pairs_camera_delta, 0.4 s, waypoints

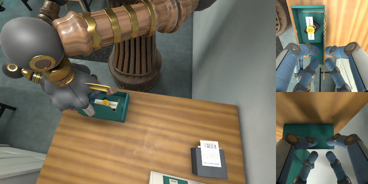R -303 -4 722, 83 34 45, 50 -81 -31, 37, tips 0 -28 179, 28 0 179, 0 28 179, -28 0 179. L -184 29 482, -7 37 93, 57 78 -27, 27, tips 0 24 177, 23 0 177, 0 -22 177, -23 0 177. Base. Camera 1531, -4 -39 -92

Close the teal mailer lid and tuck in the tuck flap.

R: position x=+2 y=+5 z=+13 rotation rx=-0.1 ry=+0.1 rz=+0.2 grip=-11 thumb thumb_x=+0 thumb_y=+0 thumb_z=+0 index index_x=+0 index_y=+0 index_z=+0 middle middle_x=+0 middle_y=+0 middle_z=+0 ring ring_x=+0 ring_y=+0 ring_z=+0 | L: position x=+0 y=+7 z=+16 rotation rx=-0.1 ry=+0.0 rz=-0.1 grip=-27 thumb thumb_x=+0 thumb_y=-18 thumb_z=-9 index index_x=-25 index_y=+0 index_z=-15 middle middle_x=+0 middle_y=+26 middle_z=-15 ring ring_x=+25 ring_y=+0 ring_z=-15 | base forward=+0 left=+0 turn_left=+0.0
